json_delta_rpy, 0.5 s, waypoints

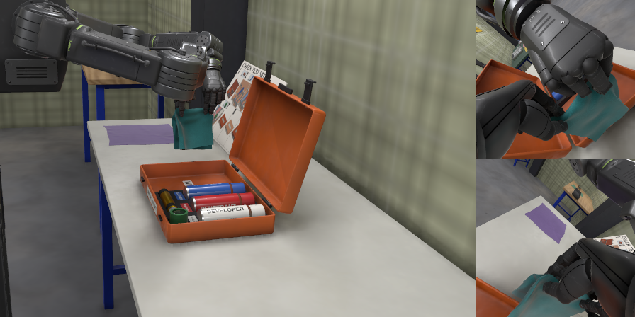R 440 32 201, 0 2 -100, 7 100 2, 0, tips 13 23 104, 20 36 103, 5 36 104, -8 36 47, -18 35 42. L 521 27 201, 0 -2 -100, 7 100 -2, 0, tips 13 -28 105, 21 -39 105, 5 -39 105, -8 -36 47, -18 -35 42. Base. Camera 83 -1526 607, 31 90 -32, 95 -31 5

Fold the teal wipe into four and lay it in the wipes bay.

{"right": {"position": {"x": -1.2, "y": 0.9, "z": 0.5}, "rotation": {"roll": -0.1, "pitch": -0.1, "yaw": 0.0}, "thumb": {"thumb_x": 1.8, "thumb_y": 22.2, "thumb_z": -7.4}, "index": {"index_x": -4.0, "index_y": -7.3, "index_z": -4.3}, "middle": {"middle_x": -1.4, "middle_y": -8.5, "middle_z": -5.5}, "ring": {"ring_x": -0.5, "ring_y": -0.5, "ring_z": -0.2}, "little": {"little_x": 0.5, "little_y": -0.7, "little_z": 0.5}}, "left": {"position": {"x": -1.1, "y": 0.8, "z": 0.7}, "rotation": {"roll": -0.1, "pitch": -0.2, "yaw": 0.0}, "thumb": {"thumb_x": 1.8, "thumb_y": -26.0, "thumb_z": -11.1}, "index": {"index_x": -6.0, "index_y": 11.6, "index_z": -5.5}, "middle": {"middle_x": -1.6, "middle_y": 10.8, "middle_z": -7.0}, "ring": {"ring_x": -0.1, "ring_y": -0.1, "ring_z": -0.2}, "little": {"little_x": 0.3, "little_y": 0.0, "little_z": 0.0}}}
